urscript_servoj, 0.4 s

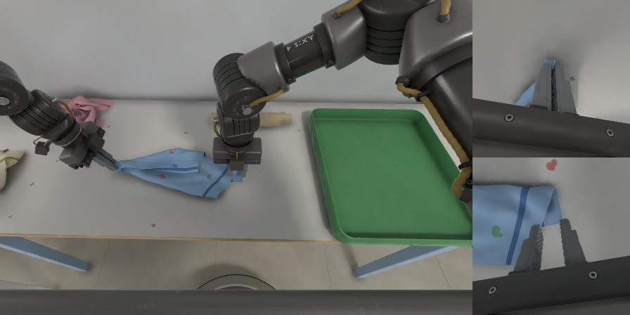R joints 103 -4 -118 102 -59 7 15, 445 -2 42, 1 0 -100, -2 -100 0, 23. L joints 101 58 -121 107 -53 13 48, 470 344 36, -1 -34 -94, 100 -2 0, 3. Torso joints 644. Base. Head 0 55. Camera 122 0 569, 57 0 -82, 0 -100 0
servoj([1.8021, -0.0639, -2.0603, 1.7806, -1.0354, 0.1213, 0.2705]) # right
rq_move(201) # right
servoj([1.7659, 1.0119, -2.1154, 1.8690, -0.9273, 0.2289, 0.8347]) # left
rq_move(248) # left
set_torso([0.644])
set_base([0.000, 0.000, 0.0000])
set_head([0.0010, 0.9588])

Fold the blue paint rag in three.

servoj([1.7721, -0.0723, -2.0763, 1.7627, -1.0271, 0.0981, 0.2620]) # right
servoj([1.7661, 1.0121, -2.1156, 1.8685, -0.9275, 0.2299, 0.8335]) # left
rq_move(247) # left
set_base([0.000, 0.000, -0.0001])
set_head([0.0020, 0.9586])
